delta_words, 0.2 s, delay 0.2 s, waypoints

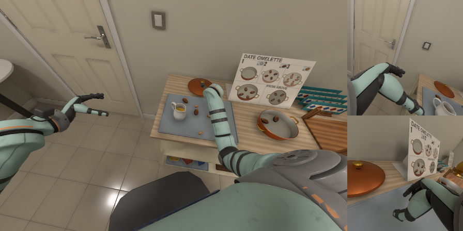R 262 531 504, -12 93 35, 94 -1 35, 24, tips 13 14 104, 12 65 105, 6 36 62. L -240 319 271, 79 45 42, 48 -3 -87, 81, tips 13 10 103, 18 -89 104, 3 -89 105. Base. Camera 606, 3 81 58, 100 -3 0

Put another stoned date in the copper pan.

R left 96 down 1 away 23 tipnear 2 ccw 13 tipright 1 open 1t500499500i500499500m500500499 L right 1 down 1 B500500500
